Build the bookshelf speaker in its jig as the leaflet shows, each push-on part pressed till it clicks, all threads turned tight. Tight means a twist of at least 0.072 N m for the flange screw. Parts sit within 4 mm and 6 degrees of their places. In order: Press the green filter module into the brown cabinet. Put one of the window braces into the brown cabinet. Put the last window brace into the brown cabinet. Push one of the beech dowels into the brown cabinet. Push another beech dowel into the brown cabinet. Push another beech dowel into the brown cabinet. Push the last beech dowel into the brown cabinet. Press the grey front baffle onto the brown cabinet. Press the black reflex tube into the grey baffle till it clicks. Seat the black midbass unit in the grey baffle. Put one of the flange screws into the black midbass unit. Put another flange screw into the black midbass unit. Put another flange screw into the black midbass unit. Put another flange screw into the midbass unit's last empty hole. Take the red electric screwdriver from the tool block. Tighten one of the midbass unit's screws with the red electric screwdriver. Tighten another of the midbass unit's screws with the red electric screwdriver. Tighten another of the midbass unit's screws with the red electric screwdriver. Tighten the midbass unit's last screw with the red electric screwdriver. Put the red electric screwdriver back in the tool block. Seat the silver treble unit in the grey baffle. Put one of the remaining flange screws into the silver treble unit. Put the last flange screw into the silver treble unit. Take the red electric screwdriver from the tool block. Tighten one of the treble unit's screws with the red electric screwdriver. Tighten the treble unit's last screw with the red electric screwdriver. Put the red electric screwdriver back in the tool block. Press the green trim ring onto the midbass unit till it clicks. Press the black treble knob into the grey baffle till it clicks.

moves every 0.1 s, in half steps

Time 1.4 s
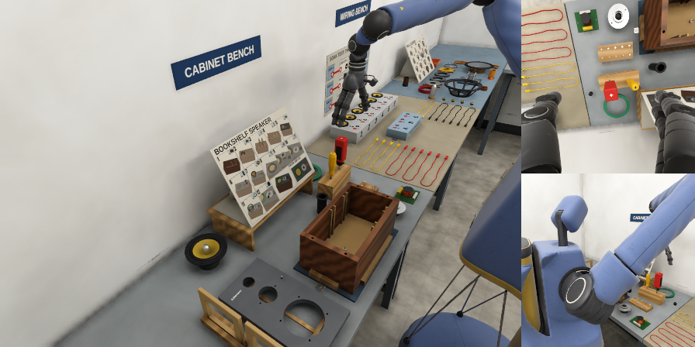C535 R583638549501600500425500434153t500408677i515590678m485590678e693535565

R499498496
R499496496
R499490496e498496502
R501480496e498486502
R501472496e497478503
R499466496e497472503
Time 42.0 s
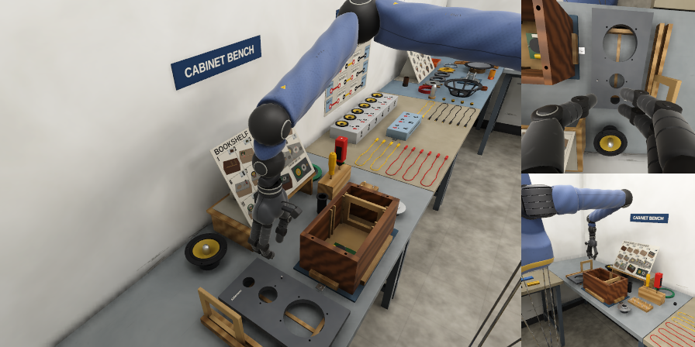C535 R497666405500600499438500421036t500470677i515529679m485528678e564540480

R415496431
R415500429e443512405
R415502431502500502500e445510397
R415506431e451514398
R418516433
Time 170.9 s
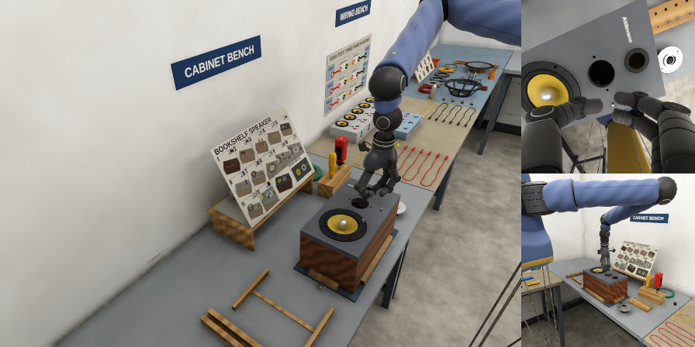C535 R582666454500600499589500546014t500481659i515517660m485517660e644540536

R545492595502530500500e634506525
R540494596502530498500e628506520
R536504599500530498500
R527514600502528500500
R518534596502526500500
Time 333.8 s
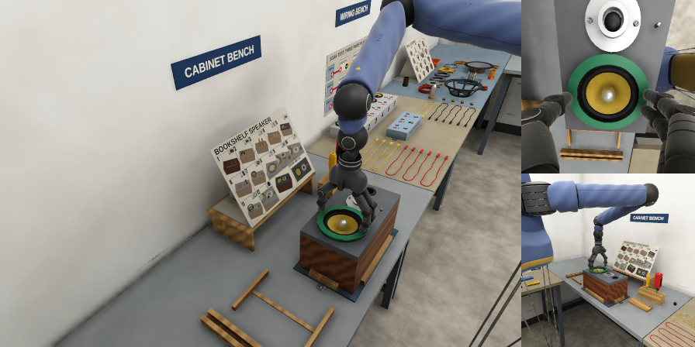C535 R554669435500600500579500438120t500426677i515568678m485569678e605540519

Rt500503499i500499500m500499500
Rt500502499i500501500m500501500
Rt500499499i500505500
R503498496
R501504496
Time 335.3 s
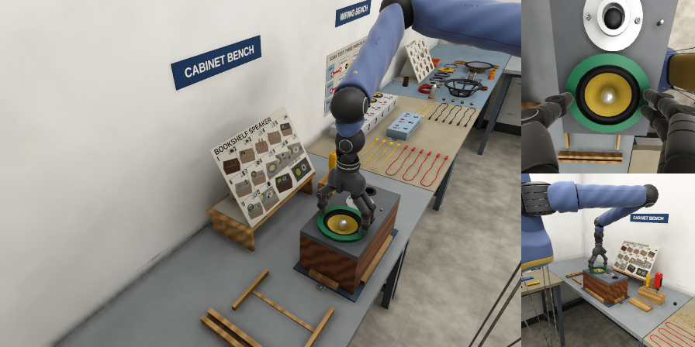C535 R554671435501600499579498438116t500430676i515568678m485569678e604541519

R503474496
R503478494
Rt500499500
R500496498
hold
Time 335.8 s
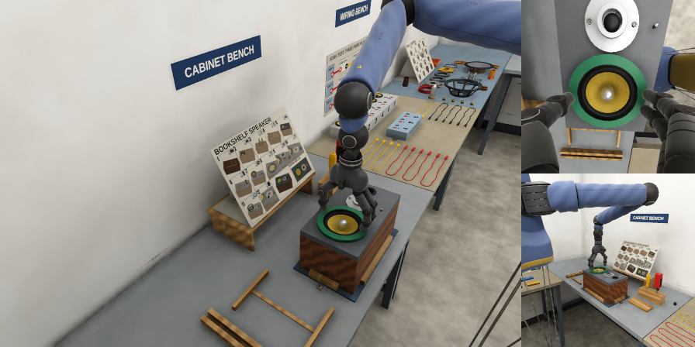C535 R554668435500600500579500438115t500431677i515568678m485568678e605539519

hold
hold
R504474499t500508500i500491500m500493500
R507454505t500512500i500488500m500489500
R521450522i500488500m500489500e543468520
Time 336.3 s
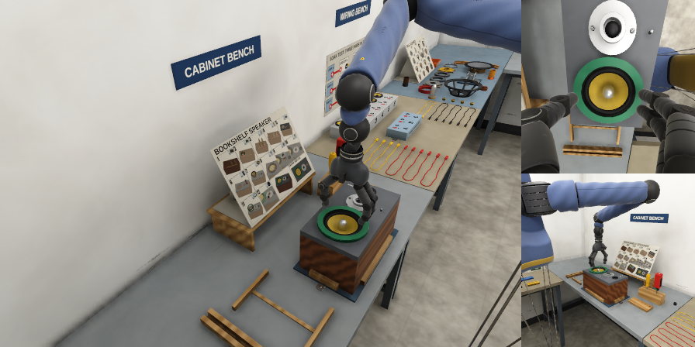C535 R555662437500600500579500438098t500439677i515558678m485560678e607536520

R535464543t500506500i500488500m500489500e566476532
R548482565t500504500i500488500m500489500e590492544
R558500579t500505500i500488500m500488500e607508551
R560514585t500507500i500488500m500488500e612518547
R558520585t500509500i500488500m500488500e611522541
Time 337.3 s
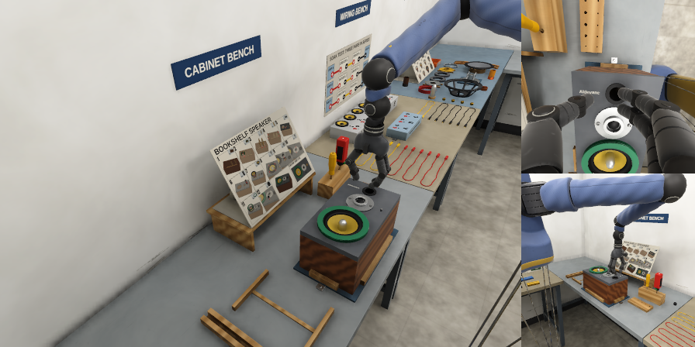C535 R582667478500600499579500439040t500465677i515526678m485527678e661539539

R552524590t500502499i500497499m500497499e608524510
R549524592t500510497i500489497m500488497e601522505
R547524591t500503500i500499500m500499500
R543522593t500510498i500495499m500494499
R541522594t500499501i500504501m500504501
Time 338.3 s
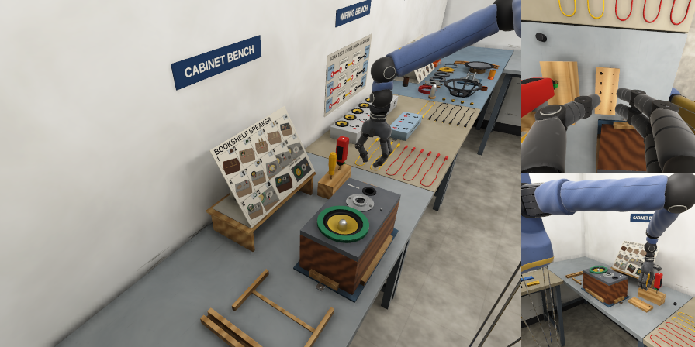C535 R604682533500600499579499439026t500475676i515523678m485523678e701550538

R511522601
R501522602
R493522602
R481520600504500501500
R471522597e438500508
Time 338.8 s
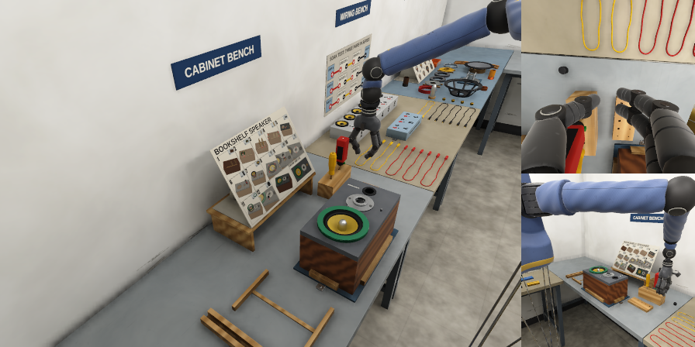C535 R603688558500600499579499438026t500475676i515523678m485523678e697552539

R456522590e419500508
R445524584
R435528574
R430536565
R433550549
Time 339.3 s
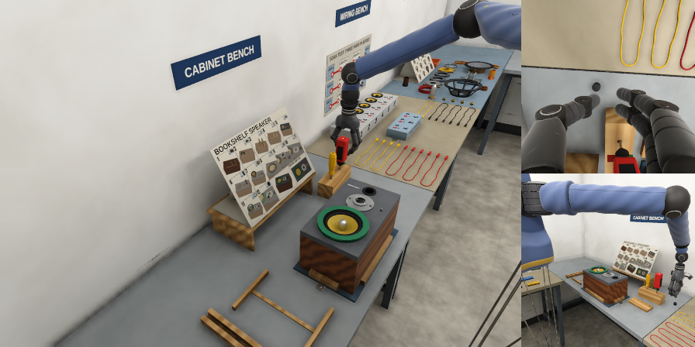C535 R586698583500600499579499438026t500475676i515523678m485523678e673555540

R446560533
R467558517
R485550504
R497528495
hold
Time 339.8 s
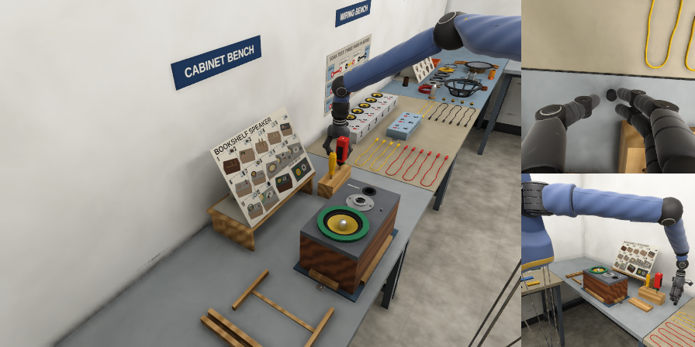C535 R580711586500600500579500438026t500475676i515523678m485523678e659563539

hold
hold
hold
hold
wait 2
R501494496
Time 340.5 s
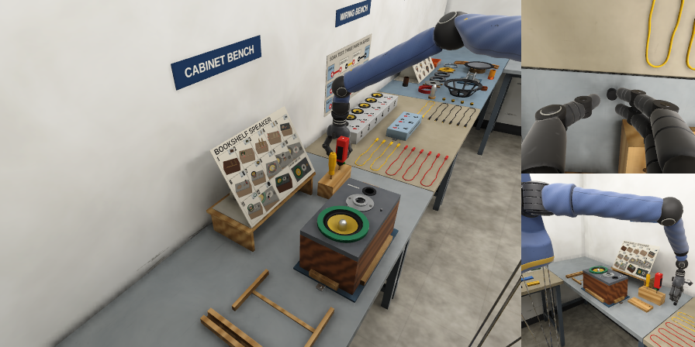C535 R580711586500600500579500439026t500475676i515523678m485523678e659563539

hold
hold
hold
R505510495e480512499
R507524493e478516496
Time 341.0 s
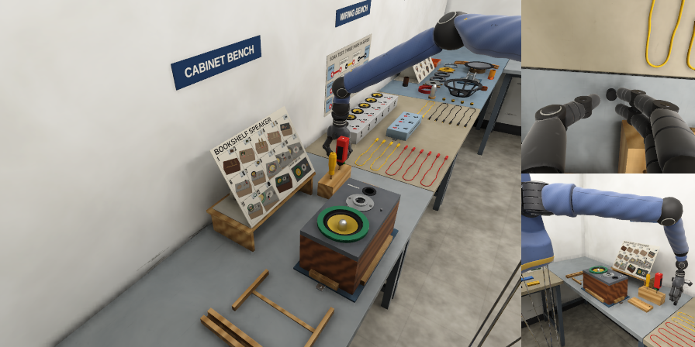C535 R580713586500600500579500438026t500475676i515523678m485523678e659563539

R507530493
R503526496
R503514496
hold
hold
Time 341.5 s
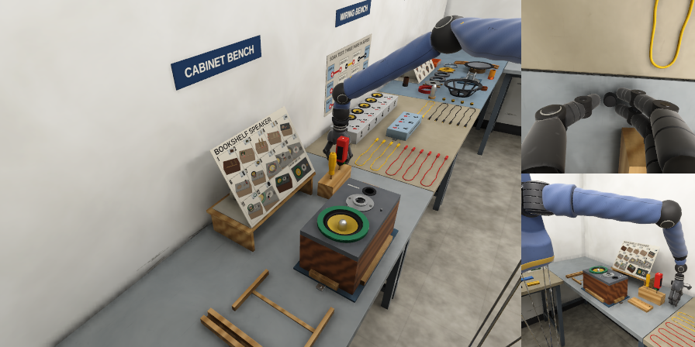C535 R581718585500600500579500438026t500475676i515523678m485523678e657566538

Rt500504500i500497500m500495500
Ri500496500
Rt500504500i500496500m500494500
Rt500504500i500496500m500494500
Rt500504500i500496500m500494500
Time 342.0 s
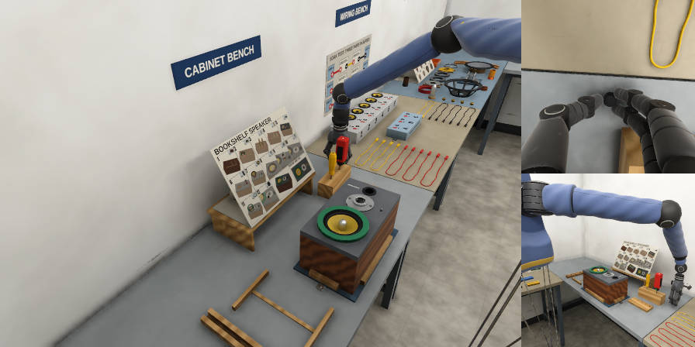C535 R580718585500600500579500438014t500481676i515518678m485516678e657566538

Rt500504500i500496500m500494499
Rt500499500i500495500m500499499
Rt500509496i500493497m500492497
Rt500520491i500486494m500485494
Rt500523489i500486493m500484493
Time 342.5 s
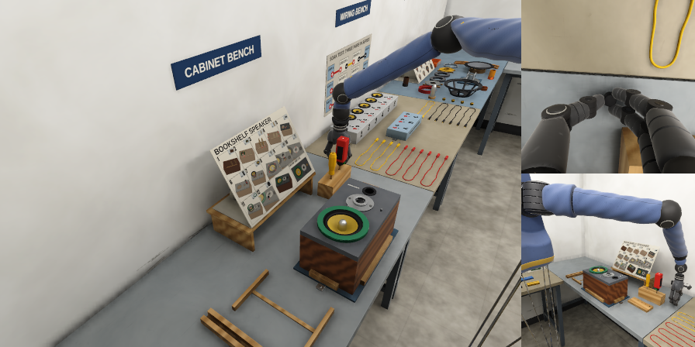C535 R581718585500600500579500438008t500483676i515516678m485512677e657566538

Rt500518492i500487494m500488495
Rt500518492i500485494m500488495
hold
hold
R501472496
R503446492
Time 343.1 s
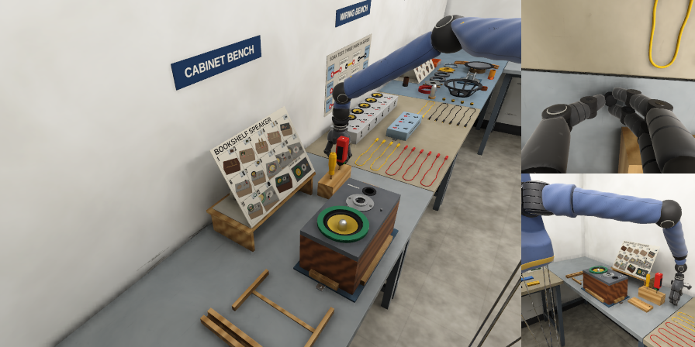C535 R580716585500600500579500438007t500485675i515516677m485511677e658565538

R514428476500504500500t500519491i500484493m500487494
R528424456500508500500t500520491i500482493m500486494
R537430435500512498500t500523489i500480492m500483493
R542440420498514498500t500525487i500478490m500481491
R542452410498514500500
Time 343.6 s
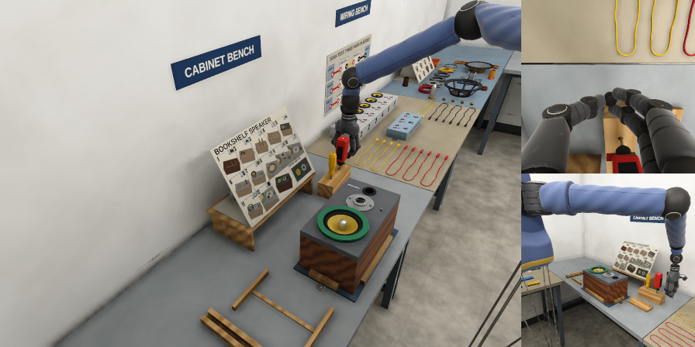C535 R587698573499600501574501432006t500485675i515516678m485511677e677556540

R543460406498516500500m500482492e563486501
R541464402496516499500
R535464401496516499500
R536466399498516498500
R530466398498516498500
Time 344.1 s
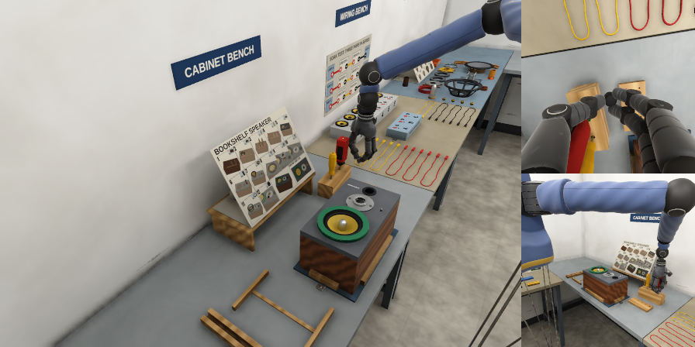C535 R597689548499600501563502423006t500485675i515516677m485511677e695553539

R524466395498518498500
R520464396496518499500
R514464395496516499500e512494500
R512466395498516500500e502492500
R506466393498516500500
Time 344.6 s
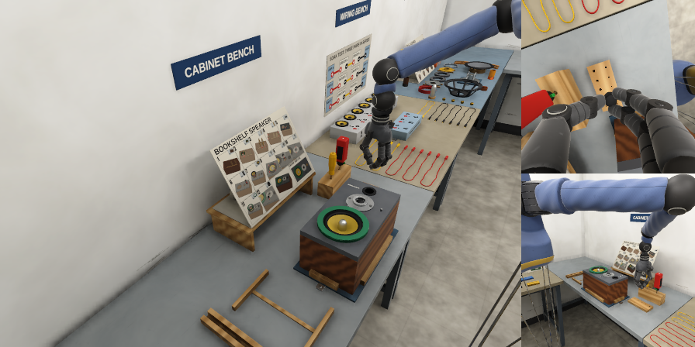C535 R602680521499600501550502414006t500485675i515516677m485511677e701551538

R502466393498516498500
R498464394498516498500
R492464393498516500500
R488464392496516499500
R486464394496516497500
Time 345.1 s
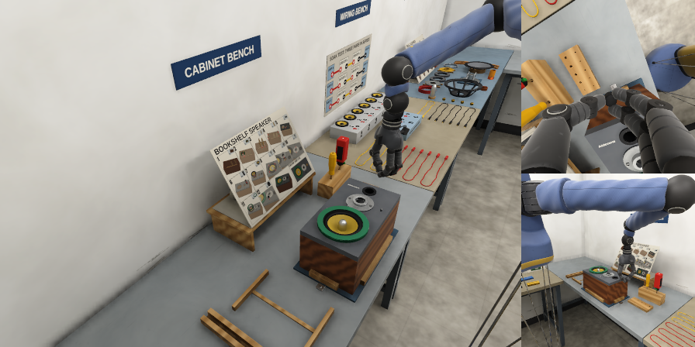C535 R601671494499600501537501407006t500485675i515516677m485511677e692550540

R479464395498516498500
R475466396498516500500
R471466398498516500500e401462497
R469468399498516500500
R464474401498516500500
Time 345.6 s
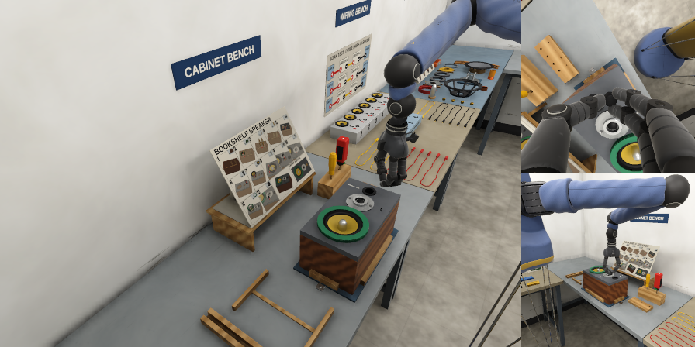C535 R594662467499600501522501403006t500485675i515516677m485511677e665544539

R466488403498516498500e387486485
R470510424498512500500e400478479
R477528447498508500500t500524488i500477489e426486481
R490540474
R498540489
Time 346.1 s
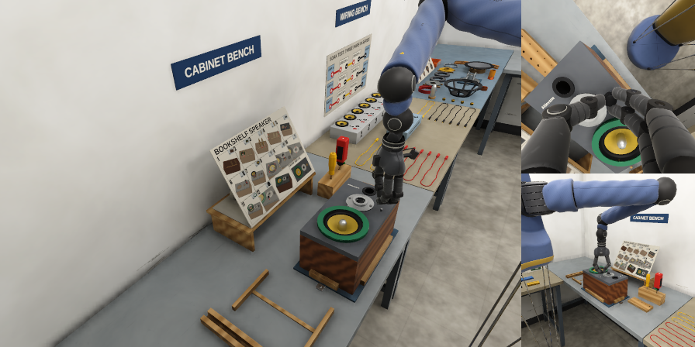C535 R587666450500600501513500401006t500485675i515516677m485511677e640541534

R503526496500500502500
hold
R501498496
hold
hold
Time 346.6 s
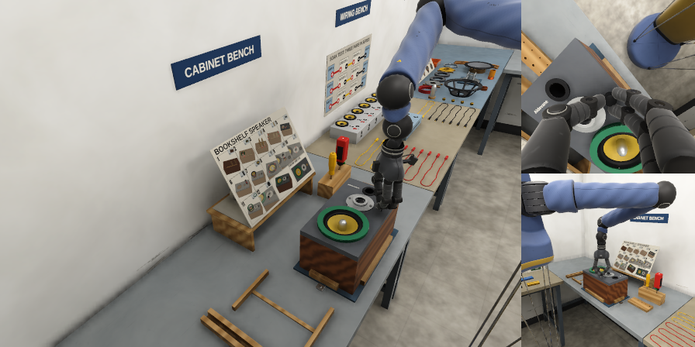C535 R587670450499600500513500401006t500485675i515516677m485511677e639544534

hold
R500500498496500499500
R500500498492500499500
R500500500492500501500
R500500498492500501500
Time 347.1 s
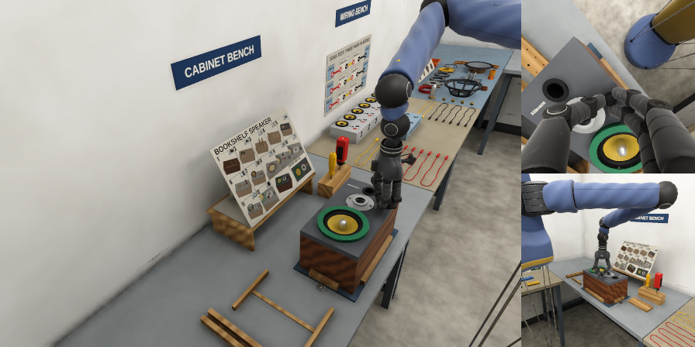C535 R587670450500600497513497401006t500485675i515516677m485511677e643545536

hold
hold
hold
hold
hold
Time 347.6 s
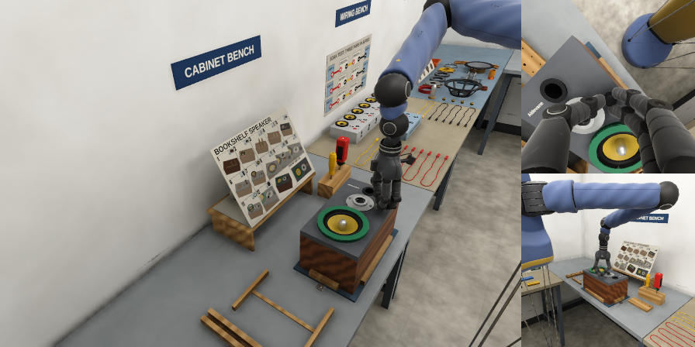C535 R587671450500600494513494401006t500485675i515516677m485511677e645545536

R503500496
R503504496
R501508496
R500506498
hold
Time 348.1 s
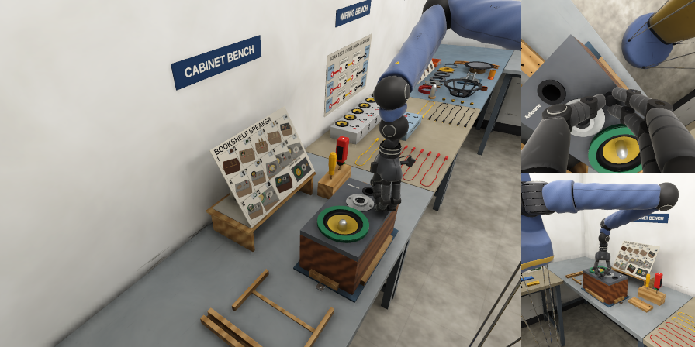C535 R587672450500600494513494401006t500485675i515516677m485511677e645547536

hold
hold
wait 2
R501506496
R501514496
R500518498498500500500
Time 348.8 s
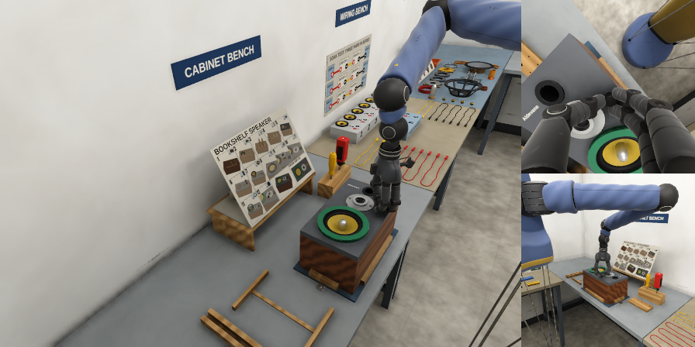C535 R587674450500600494513494401006t500485675i515516677m485511677e645548536

R502518498i500476489m500483493
R502518498i500480492m500481491
R503516496
R503504496
R503492496e510494502
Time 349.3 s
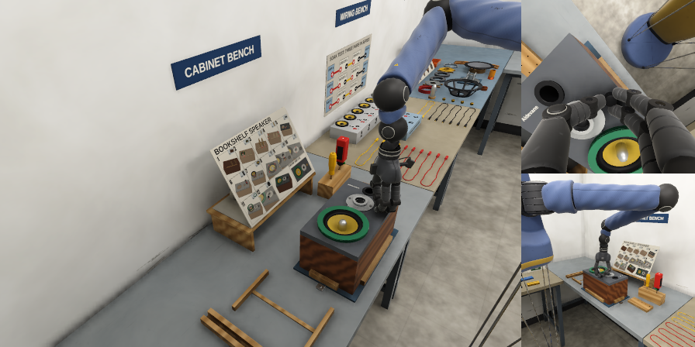C535 R587674450500600493513493401006t500486675i515516677m485511677e646548536

R503490496e510490502
hold
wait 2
Rt500513495i500489496m500490496
Rt500501500i500501500m500499500
Rt500499500i500502500m500501500
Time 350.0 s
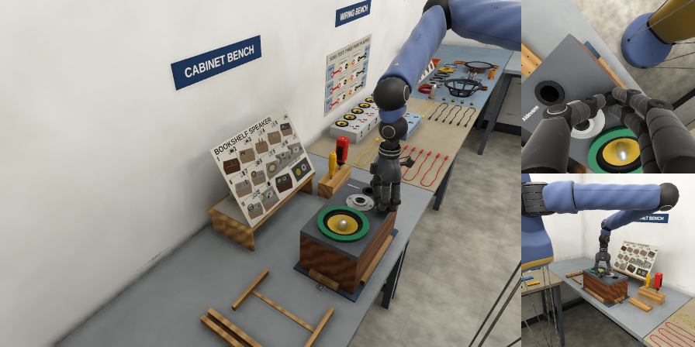C535 R587673450500600493513493401008t500484676i515517678m485512678e645547536

Rt500498499i500503499m500502499
Rt500497499i500503499m500503499
Rt500497499i500503500m500503499
Rt500498500i500501501m500503500
Rt500499500
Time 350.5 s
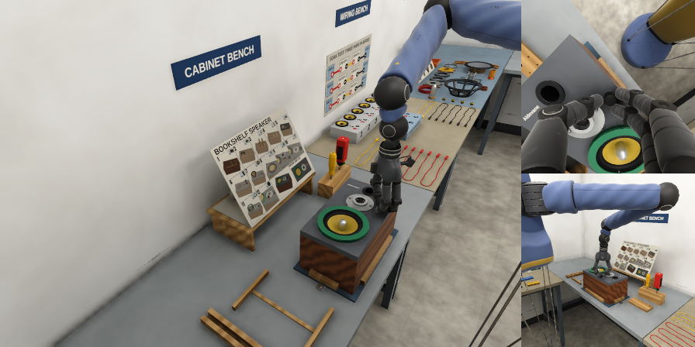C535 R587673450500600493513493401016t500480675i515521678m485517677e646547536

Rt500501500m500502500
Rm500501500
Rm500499500
Rt500499501m500503501
Rt500497501i500501500m500504501
R500486498t500497501
R498466498
R491448505t500491501i500508500m500509500
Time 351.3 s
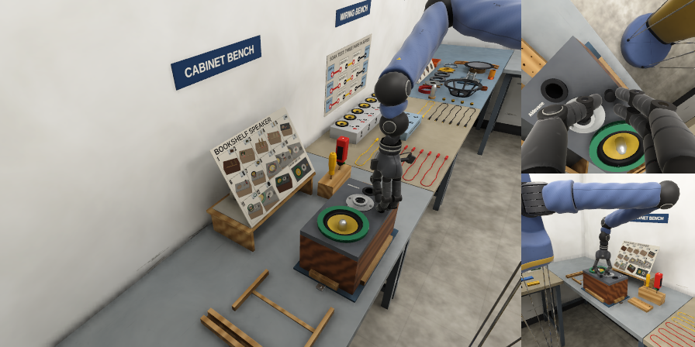C535 R587670450500600493513493401021t500478676i515521678m485521678e646545536

R480436513t500487501i500512500m500512500
R466430523i500510500e518456501
R456426531
R458430529
R468446523m500501500
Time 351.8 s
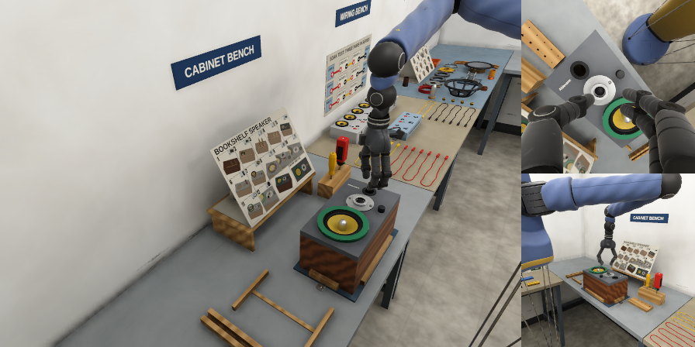C535 R577651458500600493513493401045t500465677i515533678m485532678e650534536

R479464515
hold
R500494498
R501498496
hold
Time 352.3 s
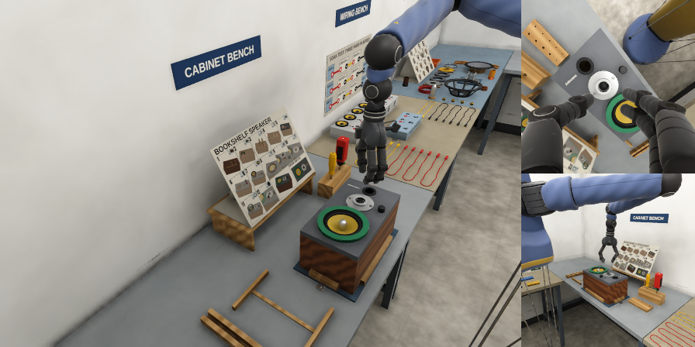C535 R575648459500600493513493401045t500465677i515533678m485533678e650532536

hold
hold
R503498496
hold
hold
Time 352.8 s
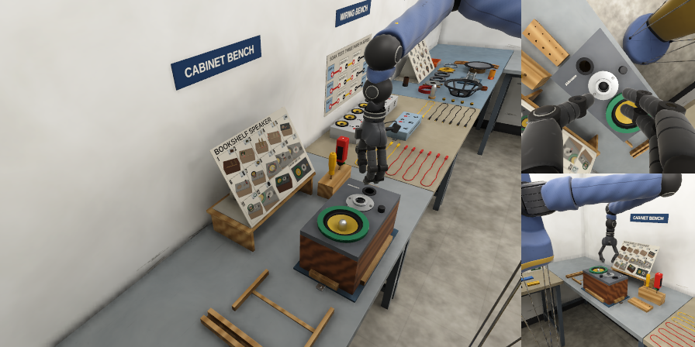C535 R576648459500600493513493401045t500465677i515533678m485533678e650532536

hold
hold
hold
hold
hold
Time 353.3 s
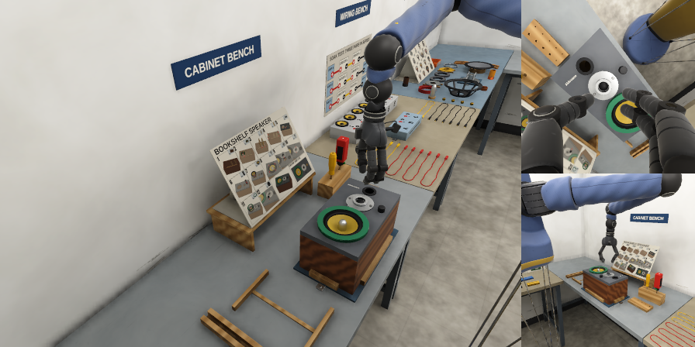C535 R576648459500600493513493401045t500465677i515533678m485533678e650532536

done
